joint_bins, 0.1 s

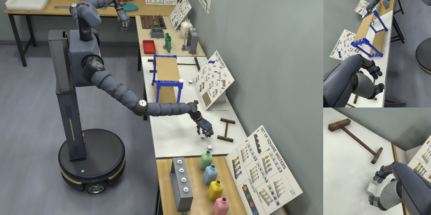R joints 61 43 -65 52 46 -51 44, 700 -466 38, 0 0 -100, 88 -47 0, 37, tips 15 21 124, 24 73 125, 7 73 125, -10 40 66, -22 40 59. L joints 57 109 -44 101 137 -86 -65, 331 470 338, 0 0 -100, -42 91 0, 16, tips 15 -31 124, 23 -63 125, 7 -62 125, -10 -40 66, -21 -40 59. Torso joints 653. Base. Camera 51 -1542 1222, 24 73 -63, 96 -25 8

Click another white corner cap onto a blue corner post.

127 127 128 125 128 130 128 99 128 128 128 128 128 128 128 128 128 128 128 128 128 128 128 128 128 128 128 128 128 128 41 128 128 128 128 128 128 128 128 128 128 128 128 128 128 128 128 128 128 128
